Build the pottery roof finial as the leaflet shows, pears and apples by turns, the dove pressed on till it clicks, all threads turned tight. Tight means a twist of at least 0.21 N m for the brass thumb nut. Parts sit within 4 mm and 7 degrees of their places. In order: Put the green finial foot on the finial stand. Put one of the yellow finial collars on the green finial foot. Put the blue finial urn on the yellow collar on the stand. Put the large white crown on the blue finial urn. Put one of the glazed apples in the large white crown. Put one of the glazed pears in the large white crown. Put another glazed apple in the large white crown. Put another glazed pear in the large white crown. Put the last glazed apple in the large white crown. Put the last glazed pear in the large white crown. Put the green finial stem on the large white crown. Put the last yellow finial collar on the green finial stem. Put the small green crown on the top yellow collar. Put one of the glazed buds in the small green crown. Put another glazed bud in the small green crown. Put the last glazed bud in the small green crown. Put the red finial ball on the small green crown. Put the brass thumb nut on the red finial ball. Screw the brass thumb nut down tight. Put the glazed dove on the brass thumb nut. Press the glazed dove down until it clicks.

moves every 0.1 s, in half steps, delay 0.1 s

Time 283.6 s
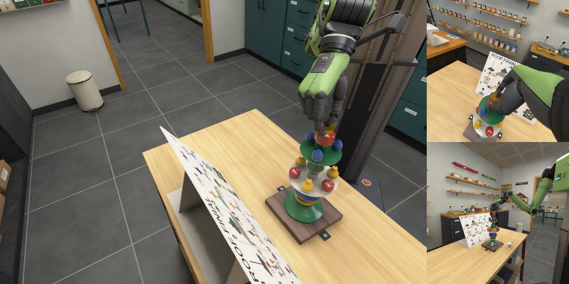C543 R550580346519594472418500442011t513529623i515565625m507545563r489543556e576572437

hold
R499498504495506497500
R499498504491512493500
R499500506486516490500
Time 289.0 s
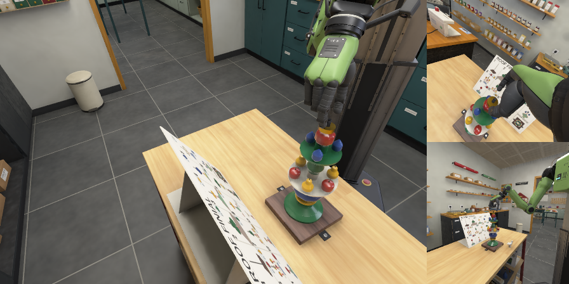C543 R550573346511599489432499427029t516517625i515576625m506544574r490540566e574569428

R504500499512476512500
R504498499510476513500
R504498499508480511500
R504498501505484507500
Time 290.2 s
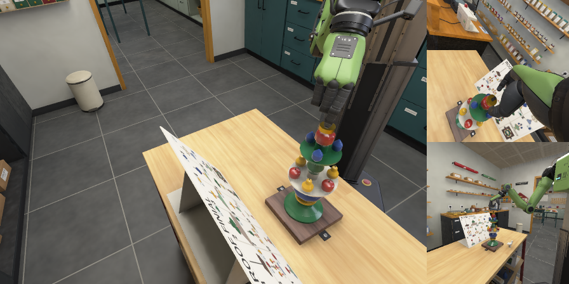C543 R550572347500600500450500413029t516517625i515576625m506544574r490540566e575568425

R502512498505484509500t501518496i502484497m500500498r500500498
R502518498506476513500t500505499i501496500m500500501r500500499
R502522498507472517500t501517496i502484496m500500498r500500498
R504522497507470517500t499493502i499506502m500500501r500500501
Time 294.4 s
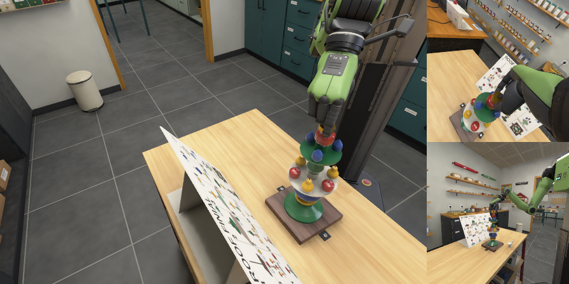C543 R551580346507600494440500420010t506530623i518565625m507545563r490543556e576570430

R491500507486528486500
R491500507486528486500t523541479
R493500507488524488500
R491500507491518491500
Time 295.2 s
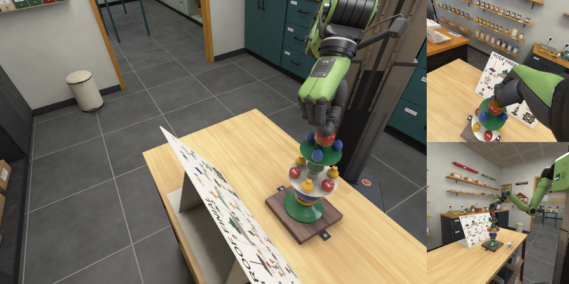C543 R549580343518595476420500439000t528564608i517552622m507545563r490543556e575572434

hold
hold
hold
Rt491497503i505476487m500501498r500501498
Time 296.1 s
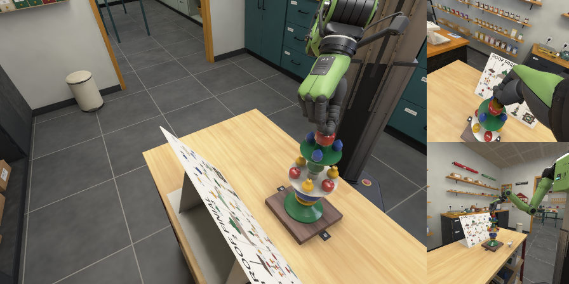C543 R549579343518595474420499440000t528560613i517554622m507546560r490544554e575571434

R504500514r500500501
Rt491490505i500491495r500499501
R504500512t493490504m500500501
Rt492480507i499501499m500500503r500498503
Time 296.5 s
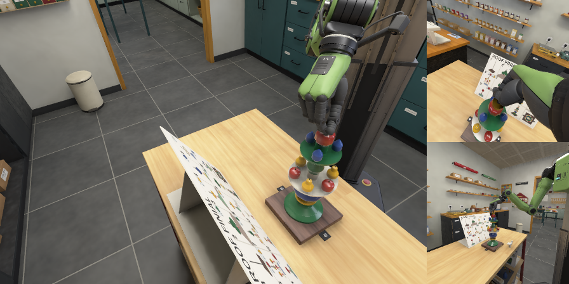C543 R549579343518595475420499440000t527559614i517554622m507545562r490544555e575571434

Rt492464510i497517503m500499508r500497507
Rt491459511i496525504m500499511r500499506
Rt490463507i497522503r500499506
Rt488462506r500500505
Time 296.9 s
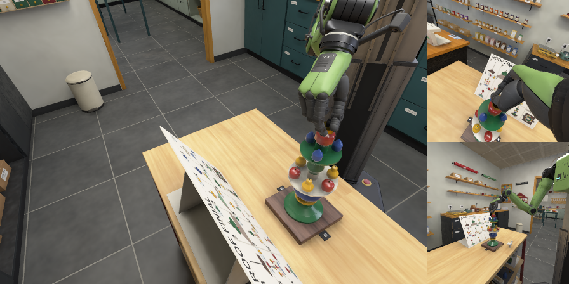C543 R549578344518595474420498440000t525544618i515568625m507544569r490541561e575571434

Rt487475501i500503500
Rt496496500i500499500
Rt501507500
Rt503510500i501498500
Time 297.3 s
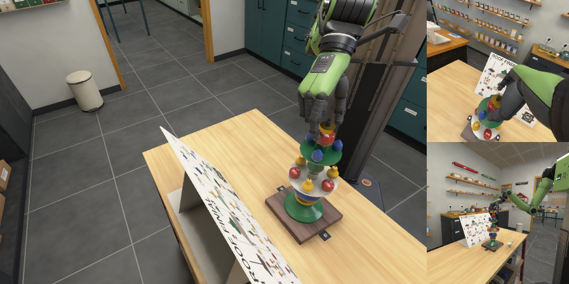C543 R549579345518595475420499440041t512506624i513580626m507544574r490541566e575572434

Rt502507500
hold
R500500500
R500494500i500499500
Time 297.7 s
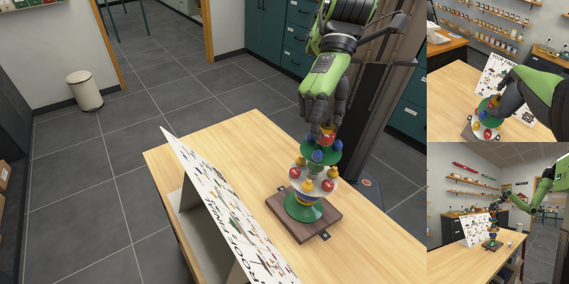C543 R549579345518595475420499440030t515516625i514578626m507544574r490541566e575572434

R500476498t500501500i501498500
R499464496502498502500
R502470498507492505500
R502486502511484508500
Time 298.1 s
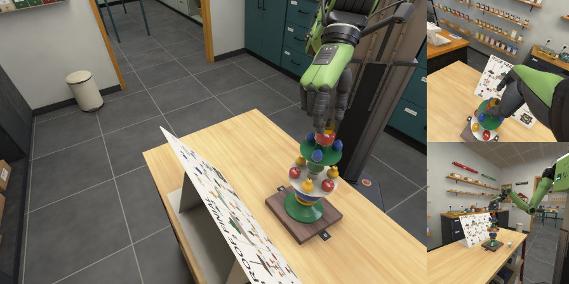C543 R549574344517596476421499439028t515517625i515576626m507544574r490541566e574571432

R504494501516480512500
R505498503516476512500
R505496503514476514500
R505498503514476514500
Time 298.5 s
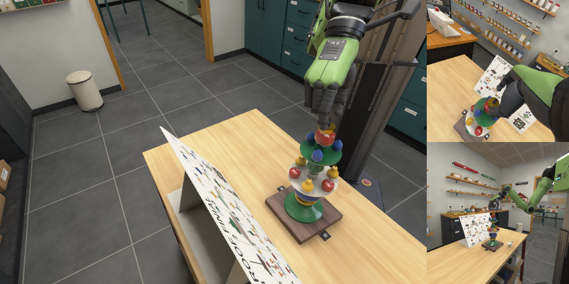C543 R550573345511599489432500427028t515517625i515576626m507544574r490541566e574569428

R505498503512476512500
R505498503510476513500
R505498503508478513500
R502498502507484509500
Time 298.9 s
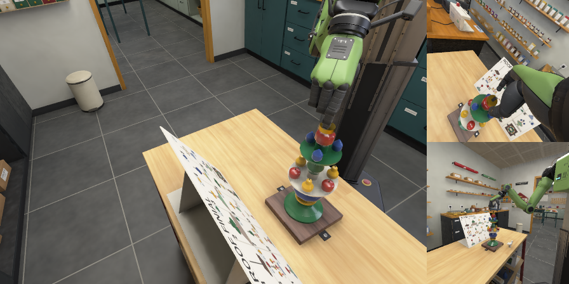C543 R550573347503600498446500416028t515517625i515576626m507544574r490541566e574568426

R502500502
hold
R500502500500500500500
R500500500
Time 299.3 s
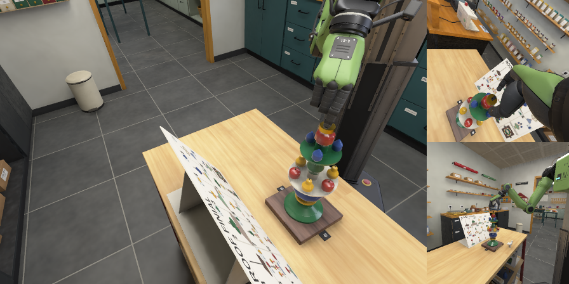C543 R550573347500600501450501413028t515517625i515576626m507544574r490541566e575568425

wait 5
R502500500
hold
hold
R502506498501494504500t500502500i500498500
R501516496503488506500t500504499i500495499
R501524496503484510500t501517497i501482497m500500498r500500498
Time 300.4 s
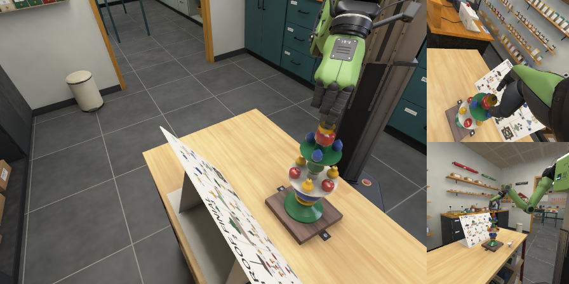C543 R550574347499600501453500412027t515518625i515575626m507544574r490541566e575568425

R501528496504482512500t500504499i500495499m499500500r500499500
R501524496503484510500t501515497i502486497m500500499r500500498
R502520498503488508500t499494502i499509502m500500502r500500501
R500518500503492504500t500493502i499511502
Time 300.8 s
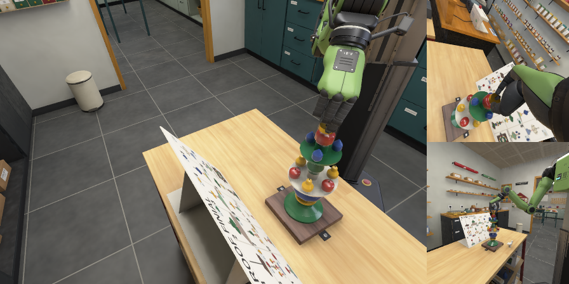C543 R550578346491600502464499407011t515527623i516563623m506544573r490540565e577569427

Rt500492502i499513503
Rt500496500i499505500
Rt500499500i500499500
Rt500501499
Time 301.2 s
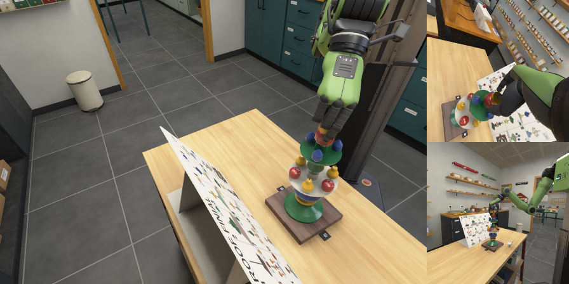C543 R550580346490599504466500406025t515520625i515575626m506544574r490541566e577570427

Rt500501500
hold
Ri500499500
R500500500
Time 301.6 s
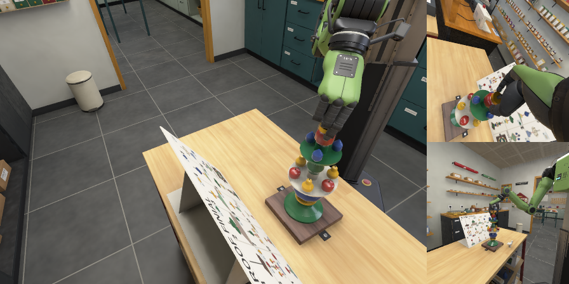C543 R550580346490599504466500406023t515521624i515573626m506544574r490541566e577570427

hold
hold
hold
Rt500505500i500494500
R498500502500502500500
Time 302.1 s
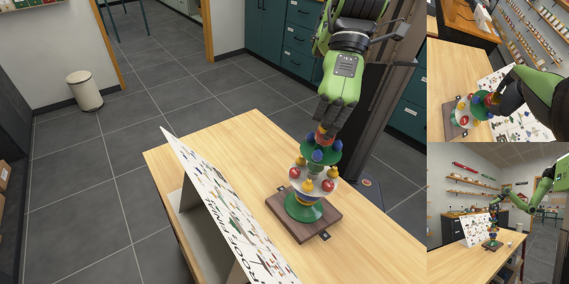C543 R550580346490599503466500406022t515521625i515572626m506544574r490541566e577570428

Rt500505500i500494500
Rt500505500i500494500
Rt500505500i500498500
Rt500501500i500496499
Rt501516495i502481494m500500498r500500498
Rt503530488i506467486m500500497r500500497
Rt505540481i508459478m500500497
Ri508460479m500500497r500500497
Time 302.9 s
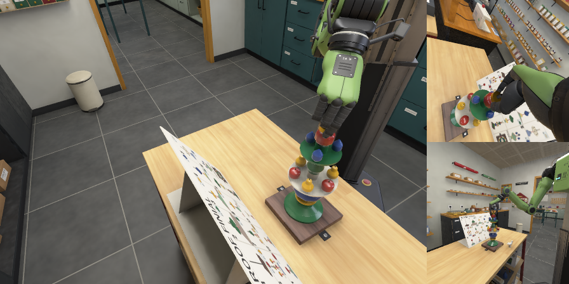C543 R550580346490599504465500406012t514528624i515565626m507544572r490541564e577570428

R500500502499508496500t506540481i508460479m500500497r500500497
R498500500497516490500m500500497
R498500500494522487500t507539481m500500497r500500497
R496498503492524487500
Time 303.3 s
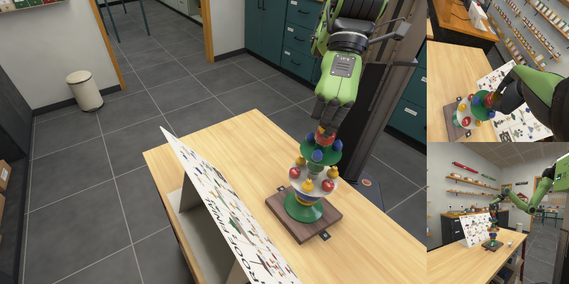C543 R550580346495600502458500409011t512529624i516565625m507544569r490541561e577570428

R496500503492526485500m500500497r500501497
R496500503492528485500
R495500505490528485500t512539481m500500497r500501498
R495500505490526485500
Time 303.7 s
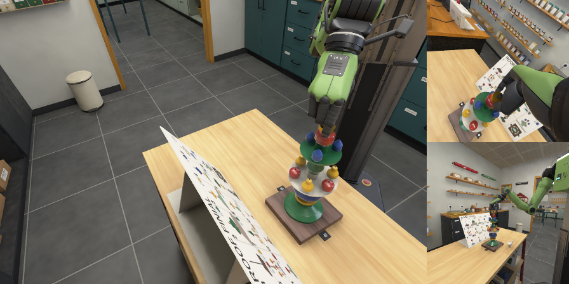C543 R550580346506600496442500419010t508530624i517565626m507544566r490542558e576570429

R495500505492522489500t515539481m500501498r500501498
R495500505493518491500
Rt518538481i506460479m500501499r500501499
hold
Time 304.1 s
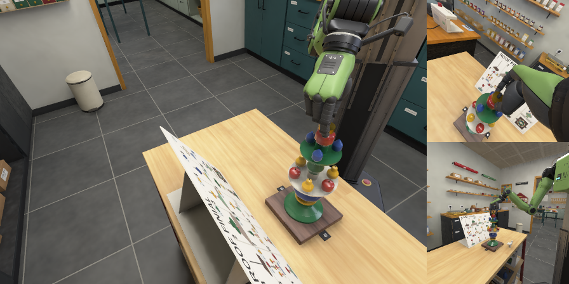C543 R550580346512599488431500428010t506531623i518565626m507545563r490543556e575571431

R494500503500502500500t520538481
hold
Rt521539481
R495500505497508496500
R495500505493514493500t522539480
R495500507488520490500
